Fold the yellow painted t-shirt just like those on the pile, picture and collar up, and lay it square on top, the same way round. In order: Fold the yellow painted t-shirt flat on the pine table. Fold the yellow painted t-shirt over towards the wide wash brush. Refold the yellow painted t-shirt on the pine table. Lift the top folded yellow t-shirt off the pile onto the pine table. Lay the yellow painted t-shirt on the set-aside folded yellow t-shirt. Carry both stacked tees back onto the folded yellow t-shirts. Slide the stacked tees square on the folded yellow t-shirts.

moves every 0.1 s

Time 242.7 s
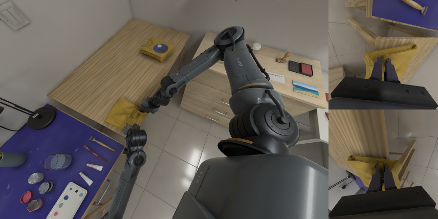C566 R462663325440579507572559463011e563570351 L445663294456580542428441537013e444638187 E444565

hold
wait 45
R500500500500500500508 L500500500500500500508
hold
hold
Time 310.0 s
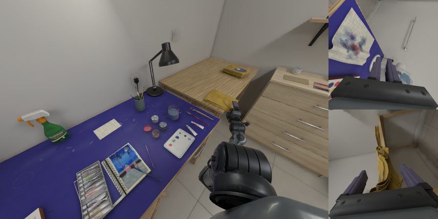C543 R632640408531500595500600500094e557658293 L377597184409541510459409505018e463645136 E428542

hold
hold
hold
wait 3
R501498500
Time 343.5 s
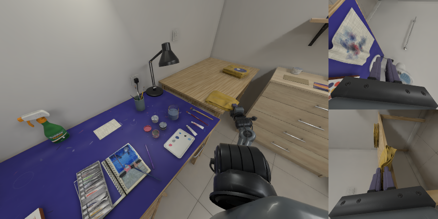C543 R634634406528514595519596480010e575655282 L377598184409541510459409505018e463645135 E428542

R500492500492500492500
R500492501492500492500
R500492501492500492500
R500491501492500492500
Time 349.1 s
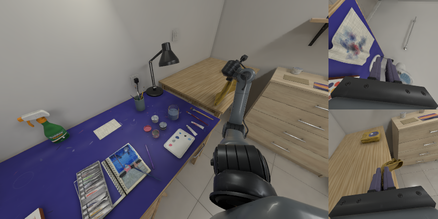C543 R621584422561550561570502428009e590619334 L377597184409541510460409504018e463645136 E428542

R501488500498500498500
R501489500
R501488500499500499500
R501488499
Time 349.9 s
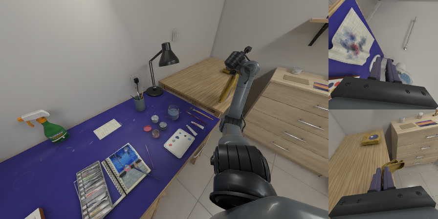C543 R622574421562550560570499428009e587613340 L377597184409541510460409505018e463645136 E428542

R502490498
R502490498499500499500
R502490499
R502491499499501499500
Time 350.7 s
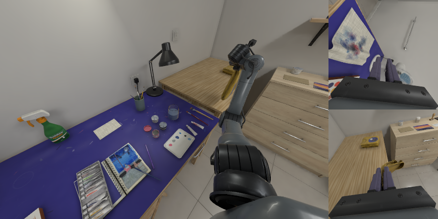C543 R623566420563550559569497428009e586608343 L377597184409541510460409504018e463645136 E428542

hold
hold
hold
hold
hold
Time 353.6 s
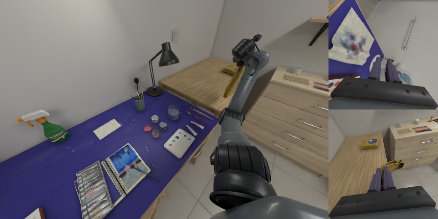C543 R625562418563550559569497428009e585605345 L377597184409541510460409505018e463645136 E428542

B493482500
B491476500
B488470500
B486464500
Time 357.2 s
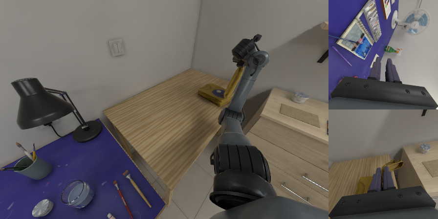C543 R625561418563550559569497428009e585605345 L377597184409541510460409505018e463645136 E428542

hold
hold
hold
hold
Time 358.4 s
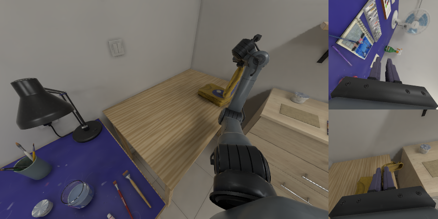C543 R625561418563550559569497428009e585605345 L377597184409541510460409505018e463645136 E428542

hold
hold
hold
hold
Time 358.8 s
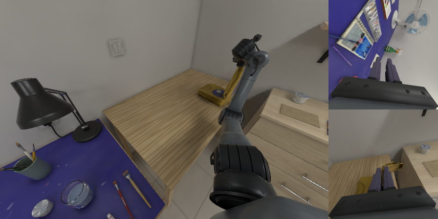C543 R625561418563550559569497428009e585605345 L377597184409541510460409505018e463645136 E428542

hold
hold
hold
hold
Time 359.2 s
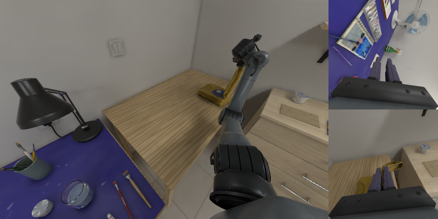C543 R625561418563550559569497428009e585605345 L377597184409541510460409505018e463645136 E428542

hold
hold
hold
hold
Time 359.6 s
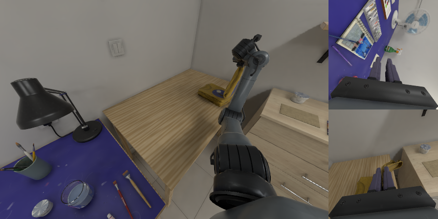C543 R625561418563550559569497428009e585605345 L377597184409541510460409505018e463645136 E428542

hold
hold
hold
hold
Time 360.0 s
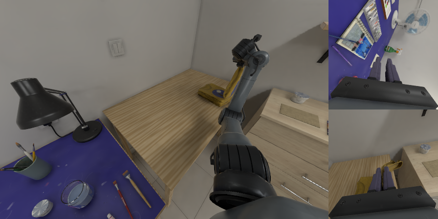C543 R625561418563550559569497428009e585605345 L377597184409541510460409505018e463645136 E428542

hold
hold
hold
hold
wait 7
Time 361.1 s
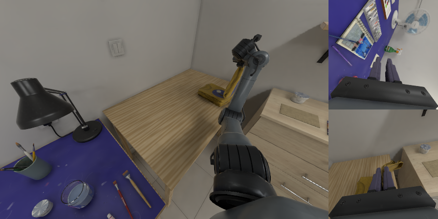C543 R625561418563550559569497428009e585605345 L377597184409541510460409505018e463645136 E428542

R501500501
R502501502
R503501502
R503502502
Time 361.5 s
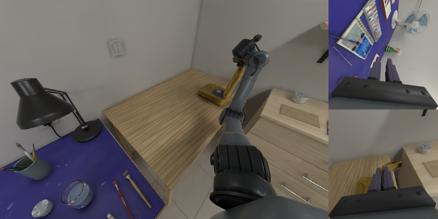C543 R626562419563550559569497428009e586605345 L377597184409541510460409505018e463645136 E428542

R503502503
R503502503
R503502503500501500500
R503502503
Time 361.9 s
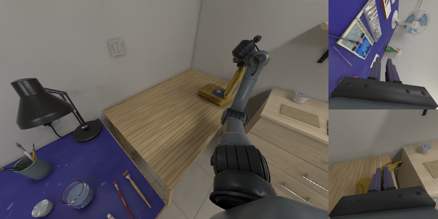C543 R627563420564550558569497428009e588604344 L377597184409541510460409505018e463645136 E428542

R503503502
R503503502500500499500
R502503503
R502504503
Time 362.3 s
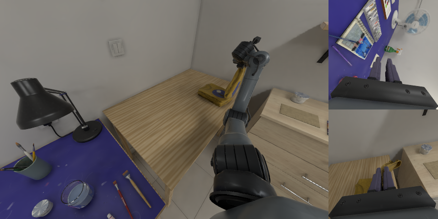C543 R629564421564550558569496427009e590604343 L377597184409541510459409505018e463645136 E428542

R503505502500501500500
R503505502
R502505502499500499500
R501506502
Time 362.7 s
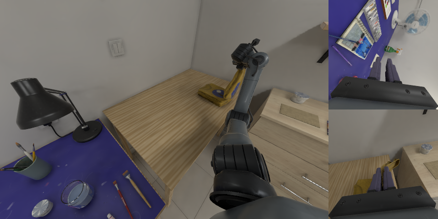C543 R630567422565550557568495427009e592604341 L377597184409541510459409505018e463645136 E428542

R500506502
R500506502500501500500
R500506501
R500506501499501499500
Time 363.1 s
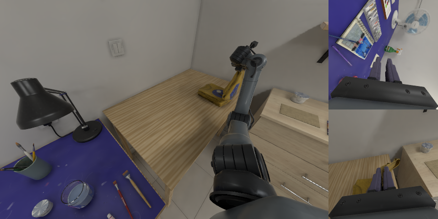C543 R630569423566550557567496426009e593605340 L377597184409541510459409505018e463645136 E428542

R499506501
R498506502
R498506501499500499500
R498506501
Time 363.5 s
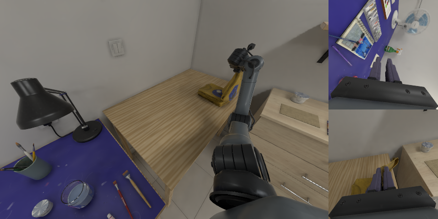C543 R629572423567550556567494426009e594606338 L377597184409541510460409505018e463645135 E428542

R498506501499501499500
R497506501
R497505501
R498504501499500500500
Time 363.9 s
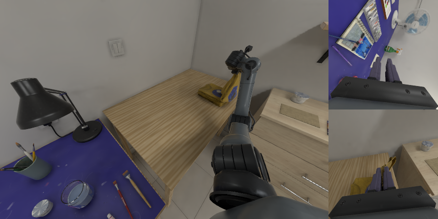C543 R628575424567550555566493425009e594608338 L377597184409541510460409505018e463645135 E428542

R498505501
R497505501499501499500
R498504501
R498503501
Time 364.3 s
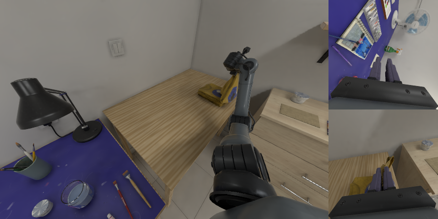C543 R627577424568550554565492425009e594608337 L377597184409541510460409505018e463645135 E428542

hold
hold
hold
hold
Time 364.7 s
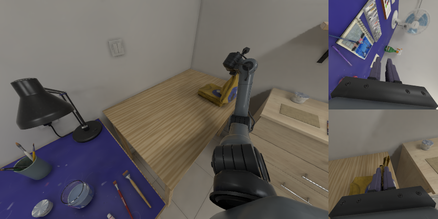C543 R627577424568550554565492425009e594608337 L377597184409541510460409505018e463645135 E428542

hold
hold
hold
hold
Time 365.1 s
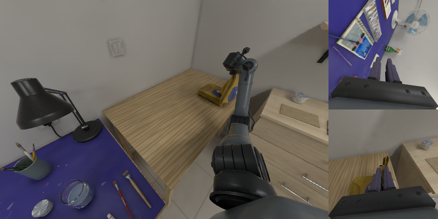C543 R627577424568550554566492425009e594608337 L377597184409541510460409505018e463645136 E428542

hold
hold
hold
hold
hold
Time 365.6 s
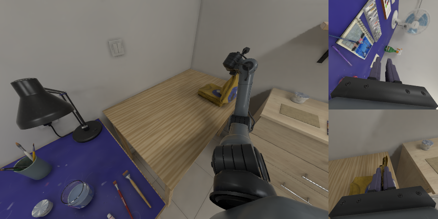C543 R627577424568550554566492425009e594608337 L377597184409541510460409504018e463645136 E428542

hold
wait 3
R498501500499500499500
R496501501498500498500
R494501503
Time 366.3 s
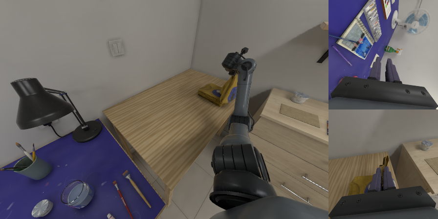C543 R626577425569550553565490425009e594608337 L377597184409541510459409505018e463645136 E428542

R493501503498501499500
R493501503498501498500
R493501504
R493502504498500498500
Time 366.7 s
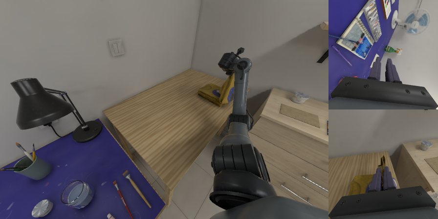C543 R622578426570549551564487425009e593607338 L377597184409541510460409505018e463645135 E428542

R492503505497500498500
R491503506498501498500
R491504507498501498500
R491505507497501498500
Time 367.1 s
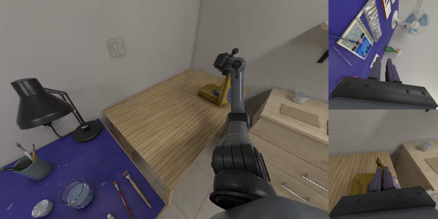C543 R618580429572549549563482425009e593606340 L377597184409541510460409505018e463645135 E428542

R490505508497501498500
R490506509497501497500
R490507510496501497500
R490508511496501497500
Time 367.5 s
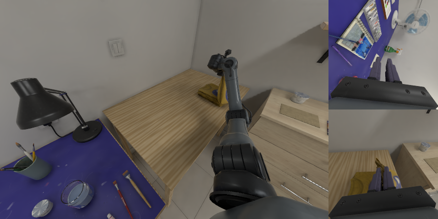C543 R614583434575549545561476425009e592603342 L377597184409541510460409505018e463645135 E428542

R489508511496501497500
R490509510496501497500
R491508510497501497500
R492508510497500497500
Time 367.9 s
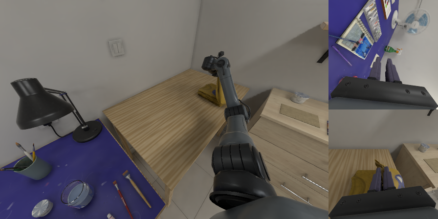C543 R610586438578547541558469425009e590599344 L377597184409541510460409505018e463645135 E428542

R492509510496500497500
R492509509496500497500
R493509508497500498500
R494508507497500498500
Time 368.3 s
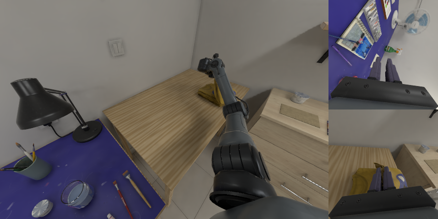C543 R607590442580546538557463427009e588596346 L377597184409541510460409504018e463645135 E428542

R494508507497500497500
R495508506497500498500
R495507506498500498500
R496506505498500498500
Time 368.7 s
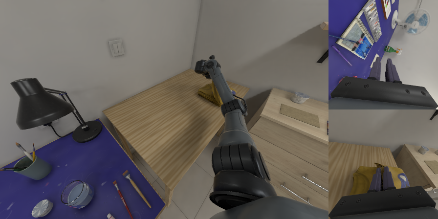C543 R605594445582545537555458428009e587593348 L377597184409541510460409505018e463645135 E428542

R497505504498500498500
R498503503
R499501501499500500500
hold
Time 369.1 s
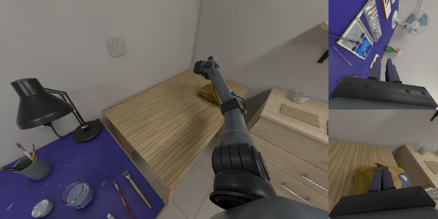C543 R604595446582545536555456429009e585592349 L377597184409541510460409505018e463645135 E428542

hold
hold
R498502502499500499500
R496505504
R495507506498500498500
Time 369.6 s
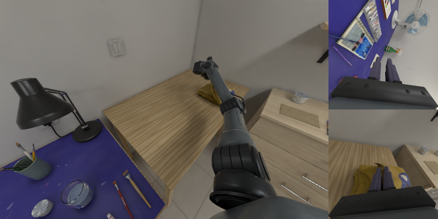C543 R603596447582545535555455429009e585592350 L377597184409541510459409504018e463645136 E428542

R495508507498500498500
R495508507498500498500
R495509506497500498500
R494509507
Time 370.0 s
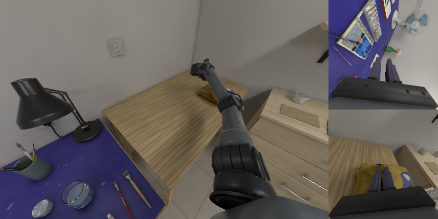C543 R601600450584543533553451431009e582590352 L377597184409541510459409505018e463645135 E428542

R494509508498500499500
R494511507497500498500
R494511506497500498500
R495511506497500498500
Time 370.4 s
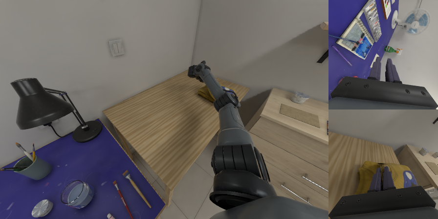C543 R598605453585542532552447433009e577588354 L377597184409541510460409504018e463645135 E428542

R495511506497499498500
R496512506497499498500
R496513505497500498500
R496512504497500498500
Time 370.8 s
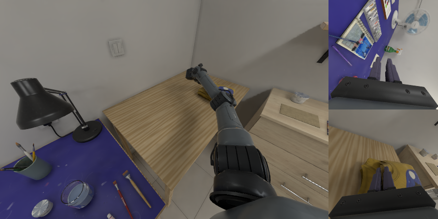C543 R597610456586541530550443435009e573587355 L377597184409541510459409505018e463645135 E428542

R496512504498500498500
R497512504498500498500
R498511503497499498500
R498510503498499498500
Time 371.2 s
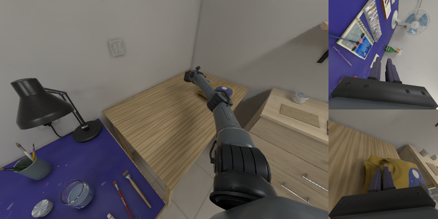C543 R595615457587540529549439438009e570589356 L377597184409541510460409505018e463645135 E428542

R498510503498500498500
R498509502498500498500
R498507502
R499504501499500499500
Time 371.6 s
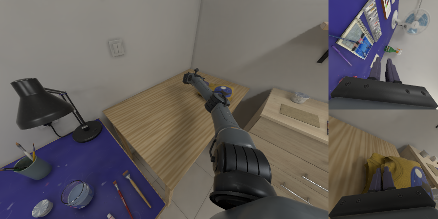C543 R595619458588538528547436439009e567590357 L377597184409541510460409505018e463645135 E428542

hold
hold
hold
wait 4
R500498500499499499500
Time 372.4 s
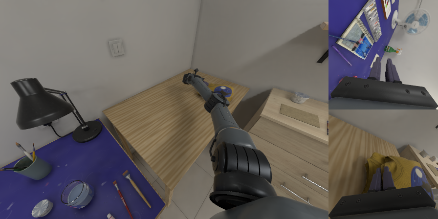C543 R595619458588538528547436439009e567590357 L377597184409541510459409505018e463645136 E428542

R500496501499498499500
R500495501499498499500
R500494501499497499500
R500493502499497499500
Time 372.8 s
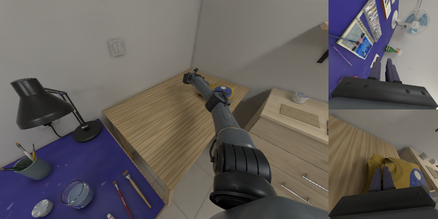C543 R595617459588537530548434442009e568589357 L377597184409541510460409505018e463645136 E428542

R500493502499497499500
R499494502498496499500
R499494502498496499500
R499494502498496499500
